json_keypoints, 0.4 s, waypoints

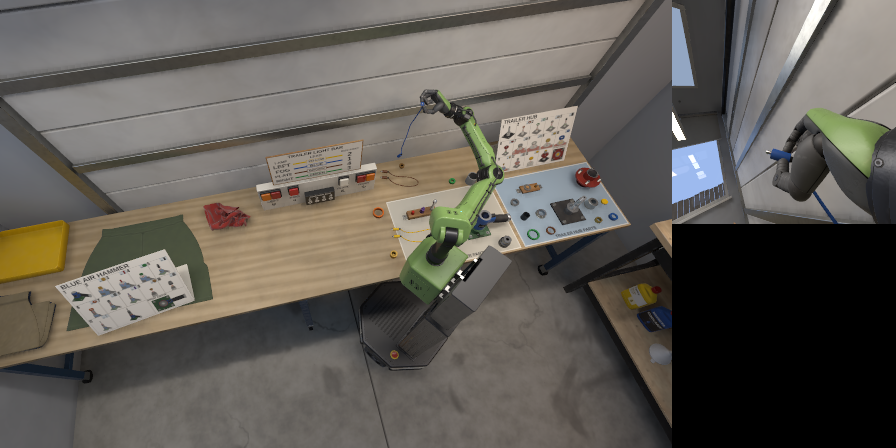R 489 -458 518, 45 90 -2, 67 -32 67, 3, tips 19 34 106, 18 58 108, 7 45 62, -10 44 55. Base. Camera -13 606 1600, 31 -34 -89, -74 -68 0
{"arm": {"points": [435.3, -564.9, 519.9, 481.2, -453.9, 510.2, 496.4, -461.1, 525.2], "thumb": [18.5, 33.8, 106.0], "index": [18.3, 57.6, 108.2], "middle": [6.7, 45.1, 62.1], "ring": [-10.1, 43.9, 55.0]}, "base": [0.0, 0.0, 0.000]}

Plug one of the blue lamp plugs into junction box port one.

{"arm": {"points": [434.2, -564.8, 539.7, 481.2, -454.2, 530.8, 494.6, -460.7, 544.2], "thumb": [18.6, 40.9, 102.0], "index": [19.7, 49.2, 104.0], "middle": [6.6, 45.2, 61.9], "ring": [-10.1, 44.0, 54.9]}}
